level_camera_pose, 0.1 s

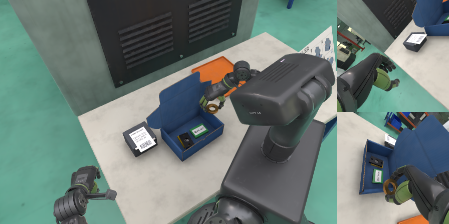R 147 858 721, -1 100 1, -100 -1 -9, 49, tips 14 13 124, 23 76 125, 6 77 125, -10 43 56, -22 42 51. L -302 806 352, -4 98 18, 15 18 -97, 32, tips 15 -23 124, 21 -70 125, 4 -70 125, -12 -71 122, -27 -73 109. Base. Camera 989, -5 77 63, 100 6 0
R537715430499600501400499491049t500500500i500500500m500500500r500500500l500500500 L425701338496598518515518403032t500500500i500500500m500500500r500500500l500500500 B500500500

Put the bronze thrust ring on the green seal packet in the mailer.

R531715426499600500403499474034t501520497i499491499m500490498l501499500 L425701338496598518515518403033r500501500
